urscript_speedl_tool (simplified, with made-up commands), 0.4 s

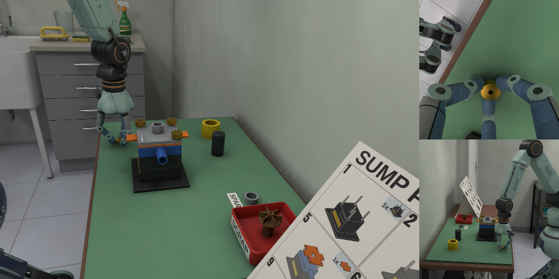R -242 406 789, 0 100 0, 94 0 33, 19, tips 0 -16 146, 16 9 146, -17 9 146. Base. Camera 435, 3 45 90, 100 -6 0

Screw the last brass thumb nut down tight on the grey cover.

speedl(in_tool([-0.035, 0.007, -0.082, 0.00, 0.03, -0.50]), a=5)
rq_move(246)
set_thumb([0.000, -0.010, 0.006])
set_index([0.010, 0.006, 0.006])
set_middle([-0.011, 0.007, 0.006])
set_base([0.000, 0.000, 0.000])
